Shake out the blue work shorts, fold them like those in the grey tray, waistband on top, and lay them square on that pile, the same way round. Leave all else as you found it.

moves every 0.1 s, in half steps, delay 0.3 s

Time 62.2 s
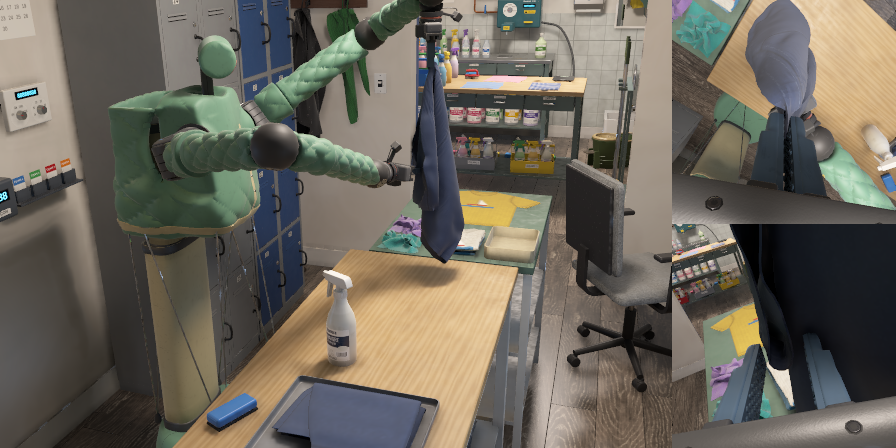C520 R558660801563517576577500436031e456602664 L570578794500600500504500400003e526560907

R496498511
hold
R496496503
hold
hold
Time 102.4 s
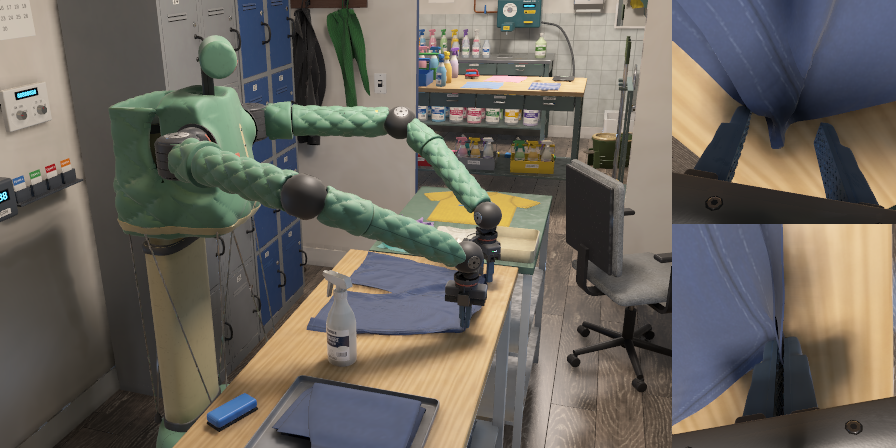C520 R585749699501600503594500465003e471636673 L615749780500600500471500596051e550635875

L498478502
L498460502
L498440502
L498424502e499480492
L498434502e498484488
L498462502
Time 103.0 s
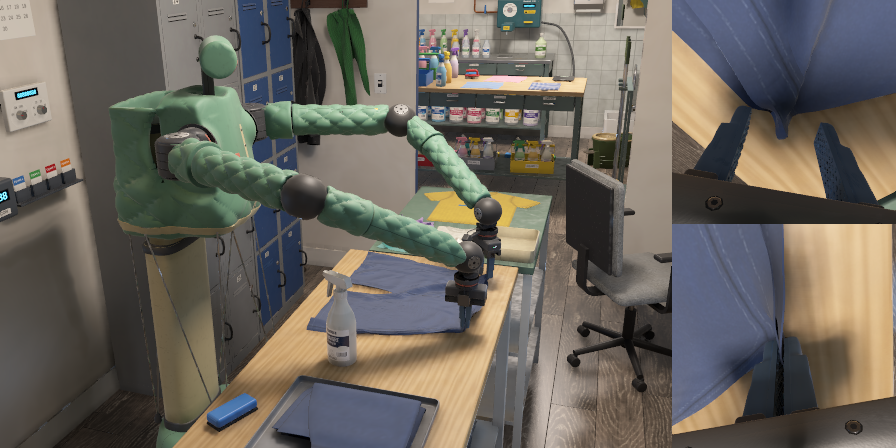C520 R585749699501600503594500465003e471636673 L615744780500600500471500596051e550633876

hold
hold
hold
hold
hold
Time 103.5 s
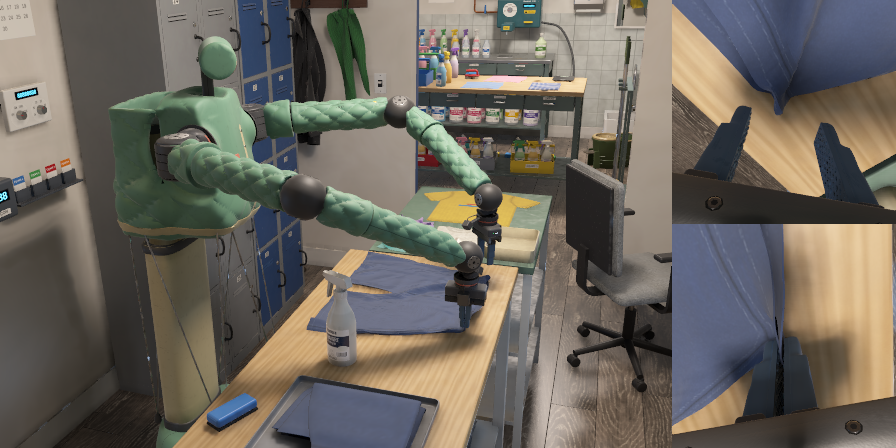C520 R585749699501600503594500465003e471637673 L615734780500600500471500596051e550626878

L494494501
hold
hold
L498498502
hold
L494496501
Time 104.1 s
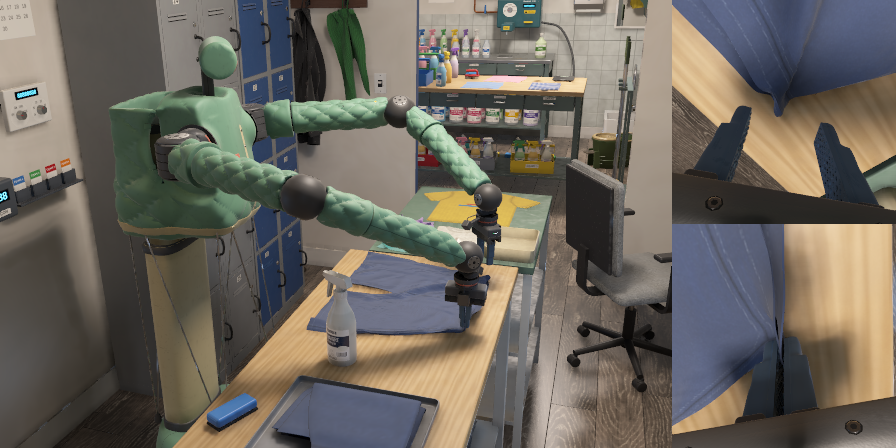C520 R585749699501600503594500465003e471637673 L615734780500600500471500596051e550626878

L468486491500504498500
L436474477500510498500
L416464468500514500500e498484486
L412464467500516500500e499482478
L414466468500516500500
L416470468500514500500
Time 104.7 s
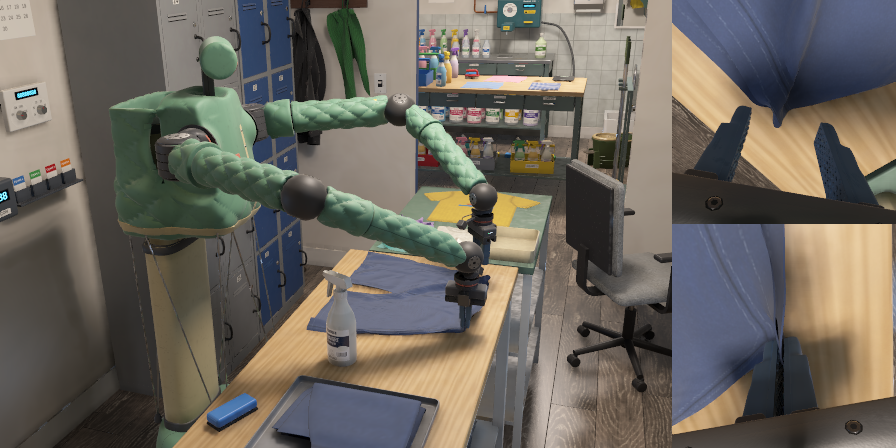C520 R585749699501600503594500465003e471637673 L609732778500600500473500596051e550623879

L416474466500514502500
L412484465500514502500e499500466
L412490463500514500500e498498460
L412494463500514500500e498502458
L412496463500512500500e498506458
